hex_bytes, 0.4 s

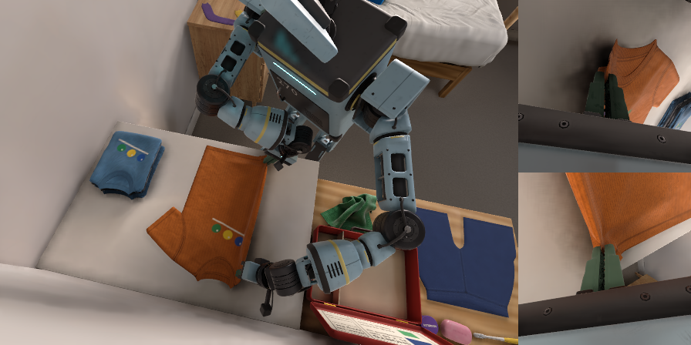R 74 879 481, -46 88 10, -86 -47 21, 3. L -16 872 71, -56 82 10, -80 -57 21, 4. Base. Camera 915, 4 90 44, 100 -5 0

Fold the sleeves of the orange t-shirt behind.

7FF7698237E17EB7D8FFF7FD7108247D37EE7C2FF8800800800
